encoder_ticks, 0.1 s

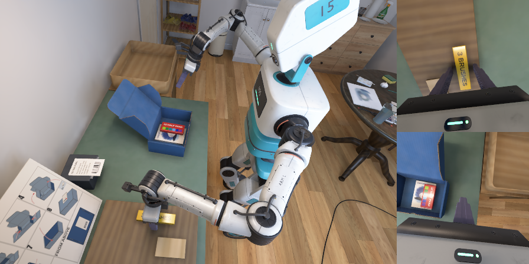R joints 119 45 -107 112 92 -78 67, 496 -186 172, 35 -1 -94, -1 -100 0, 0. L joints 86 65 -91 85 89 -85 20, 485 432 23, 0 -1 -100, 0 -100 1, 64. Torso joints 344. Base. Camera 398 709 826, -3 -67 -74, -99 -8 11
3401,2556,832,3325,3090,1160,2811,0,3022,2792,1016,3013,3060,1080,2271,64,344,0,0,2048

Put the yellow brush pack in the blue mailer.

3401,2556,832,3325,3090,1160,2811,0,3022,2792,1016,3013,3060,1080,2271,30,344,0,0,2048
